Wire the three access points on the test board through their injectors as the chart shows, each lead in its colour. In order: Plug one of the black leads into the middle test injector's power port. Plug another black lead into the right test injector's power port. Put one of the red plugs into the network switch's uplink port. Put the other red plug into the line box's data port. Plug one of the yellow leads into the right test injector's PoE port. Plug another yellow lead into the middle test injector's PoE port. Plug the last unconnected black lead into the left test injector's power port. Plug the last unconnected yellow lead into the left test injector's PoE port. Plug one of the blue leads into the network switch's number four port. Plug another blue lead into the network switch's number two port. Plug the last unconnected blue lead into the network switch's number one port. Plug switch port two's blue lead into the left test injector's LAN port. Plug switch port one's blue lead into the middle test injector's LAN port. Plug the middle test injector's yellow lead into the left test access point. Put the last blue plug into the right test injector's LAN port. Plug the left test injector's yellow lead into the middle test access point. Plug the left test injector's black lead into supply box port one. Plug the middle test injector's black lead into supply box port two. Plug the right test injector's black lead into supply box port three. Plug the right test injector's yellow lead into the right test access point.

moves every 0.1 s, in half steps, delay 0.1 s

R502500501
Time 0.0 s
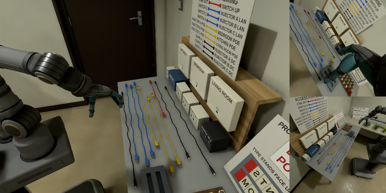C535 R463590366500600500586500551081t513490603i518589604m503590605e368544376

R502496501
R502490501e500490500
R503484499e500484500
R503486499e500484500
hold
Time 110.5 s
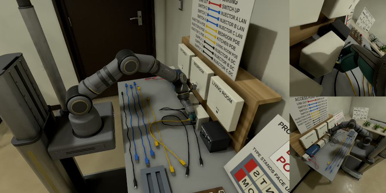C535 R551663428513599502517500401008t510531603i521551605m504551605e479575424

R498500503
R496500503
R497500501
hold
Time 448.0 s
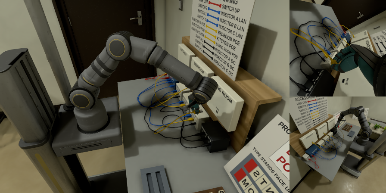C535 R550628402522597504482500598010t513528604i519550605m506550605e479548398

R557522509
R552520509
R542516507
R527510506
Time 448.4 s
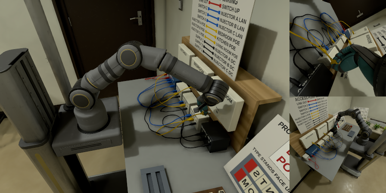C535 R560632404521598505482499598010t513528604i519550605m506550605e487557397

R517506503
hold
hold
hold
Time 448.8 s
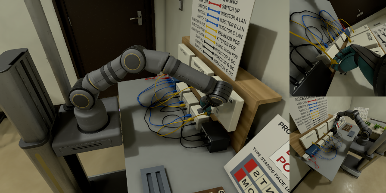C535 R562633405521598505482499598010t513528604i519550605m506550605e489561397

hold
R502498501t502514496i500494499
R506500501499496502500t502512496i500495499m499493497
R508500502498494503500t501510497m499494498
R511500501498492503500i499495498
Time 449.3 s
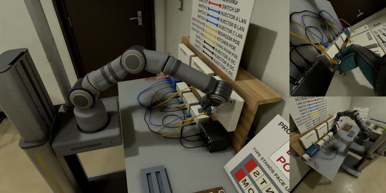C535 R563633405521598504480500598010t513528604i520551605m506550605e490561397

R511498501500494504500t500509498i499496499m499495498
R511498501501496503500
R509498500t500508498m500495498
R508500502
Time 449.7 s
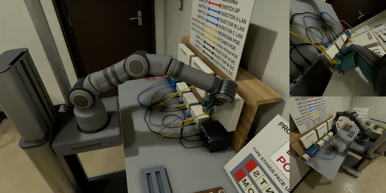C535 R565633405518598505477500597010t513527605i520551606m505550605e492565396

R508500502m500496498
R508500502
R507500499
R507498499
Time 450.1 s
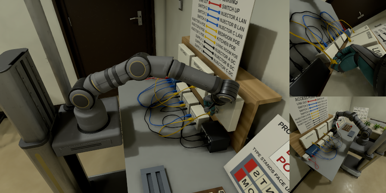C535 R566633406519598505477499597010t513527605i520551606m505550605e493567396

R506498501
R506498501
R506500501
R508500502
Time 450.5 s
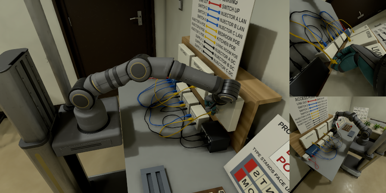C535 R567633406519598505477500597010t513527605i520551606m505550605e494569396

R508500502
R500500500
hold
hold
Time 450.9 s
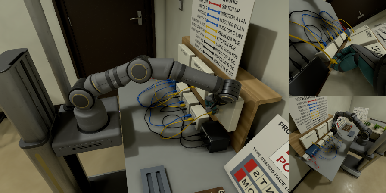C535 R568633406519598505477499597010t514527605i520551606m505550605e494570396

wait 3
Rt499513496i499494498m500494498
R498498499500500496500t501526488i498487494m499488494
R498498499500500491500t504538477i496480490m499481489
R499500497501500489500t505539475i496479490m499480488
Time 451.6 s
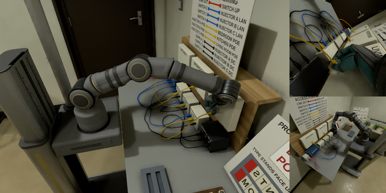C535 R568633406520598505477500597009t513528604i520550605m505549605e494569396

R499500497503500490500t505539475m499479488
hold
Ri494479490
R504498500
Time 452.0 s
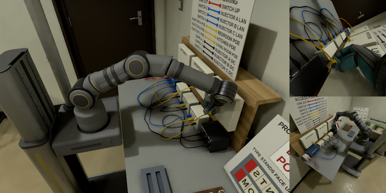C535 R568633405525597506477500597008t513529604i521550605m506550605e492565396

R507498499
R509498500
R510500499
R512500500
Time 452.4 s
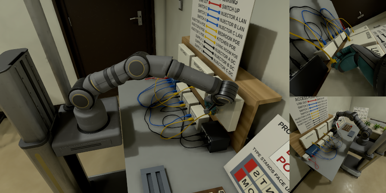C535 R568633405525597506477500597008t514530604i522550605m506550606e492566396

R514500499
R513500498
R514500499499500497500
R514500499
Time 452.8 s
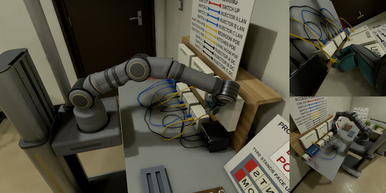C535 R569632405525597507477499597008t514530604i522550605m506550606e493568395

R517502498
R518502496
R520502497t503537476i494477488m497478486
R520500497t504537476i494478490m497478487
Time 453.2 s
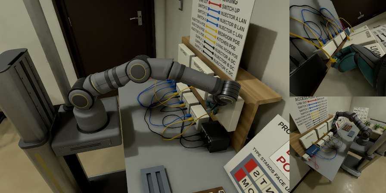C535 R570632405525597507476500597008t515530604i522551606m507550606e494570395

R518502496
R518502496
hold
hold
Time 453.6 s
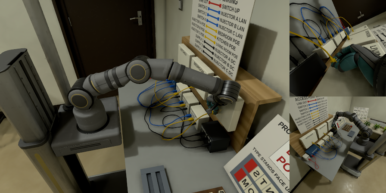C535 R571632405527596507477500597008t516531603i521551606m506551606e494570395

hold
R512500495
R506500497
R502500497
R497500496
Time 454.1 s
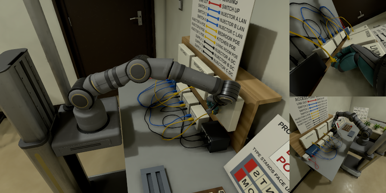C535 R571632405527596507477500597008t516531603i520551606m506551606e494570395

R495500497
R492500498
hold
hold
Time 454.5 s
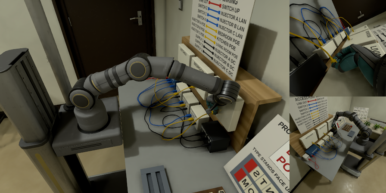C535 R570633405526596506477500597008t514531603i520551606m506551606e493568396

hold
R498498499500500500500
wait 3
R498498499
Rt506537476i496477489
hold
hold
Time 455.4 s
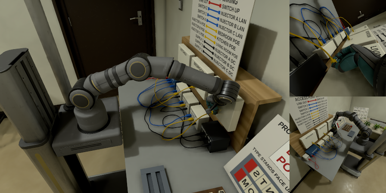C535 R570633406526596506477500597008t514530603i521551606m506550606e493568396

Rt506537477i495478490m498479488
Rt502519492i497489496m499489495
Rt499500500i499500500m499500500
Rt500499500i499501500m500501500
Ri500502500m500502500
Rt501499499i500502499m500502499
Rt500498499i500503499m500503499
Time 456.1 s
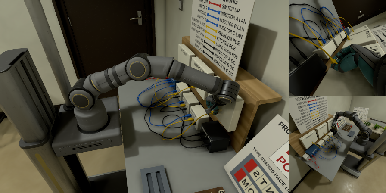C535 R570632406526596506477500597013t514528604i520553606m506552606e493568396

R500500500t500495500i500504500m500504500
Rt499496501i500503500m500502500
Ri500501500
Ri500499500
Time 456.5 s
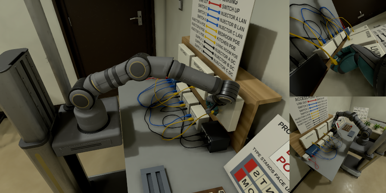C535 R570633405526596506477500597020t514523604i520557605m505556606e493568396

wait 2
R494496499t499497500i500503500m500503500
R486494497499500502500t499491500i500509500m500509500
R474486492t499491500i500509500m500509500
R465480492t500493500
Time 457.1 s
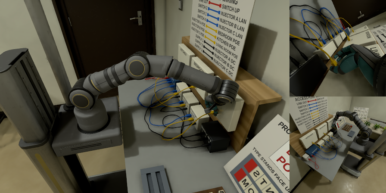C535 R568632405526596506477500597030t513518605i520561606m505561606e492566396

R451470489
R437464485
R419460482
R405458481
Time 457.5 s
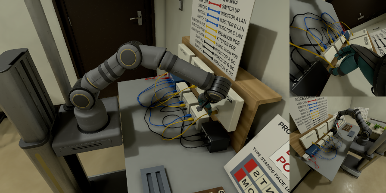C535 R559627403526596506477500597039t513513605i520565606m505565606e487557397

R394456480
R388454478
R385454476
R386454477
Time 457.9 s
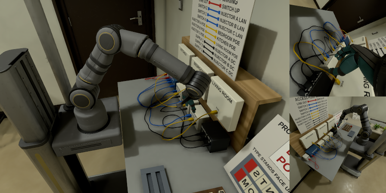C535 R540619400526596506477500597039t513513605i520565606m505565606e472542398

R395458478
R410462481
R434474486
R459482491
